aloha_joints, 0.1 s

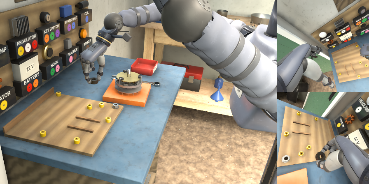R joints 104 29 -105 79 107 -48 -4, 632 -57 107, -1 0 -100, 62 78 -1, 14, tips 15 26 124, 16 65 125, 6 45 63, -10 43 56, -22 42 51. L joints 125 20 -75 65 -100 104 -132, 580 119 443, 0 0 -100, -100 -9 0, 96, tips 15 12 123, 21 -106 124, 4 -106 125, -13 -107 122, -28 -104 102. Torso joints 603. Base. Camera 331 877 570, 12 -88 -46, -98 -17 6
[2.185, 0.356, -1.317, 1.140, -1.737, 1.817, -2.310, 1.00, 0.015, 0.012, 0.123, 0.021, -0.106, 0.124, 0.004, -0.106, 0.125, -0.013, -0.107, 0.122, -0.028, -0.104, 0.102, 1.811, 0.499, -1.832, 1.383, 1.860, -0.835, -0.076, 0.15, 0.015, 0.026, 0.124, 0.016, 0.065, 0.125, 0.006, 0.045, 0.063, -0.010, 0.043, 0.056, -0.022, 0.042, 0.051, 0.603, 0.000, 0.000, 0.000]

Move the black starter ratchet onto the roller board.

[2.186, 0.356, -1.317, 1.141, -1.737, 1.817, -2.310, 1.00, 0.015, 0.012, 0.123, 0.021, -0.106, 0.124, 0.004, -0.106, 0.125, -0.013, -0.107, 0.122, -0.028, -0.104, 0.102, 1.795, 0.329, -1.911, 1.236, 1.727, -0.761, 0.230, 0.00, 0.016, 0.039, 0.120, 0.017, 0.051, 0.121, 0.006, 0.045, 0.063, -0.010, 0.043, 0.056, -0.022, 0.042, 0.050, 0.603, 0.000, 0.000, 0.000]
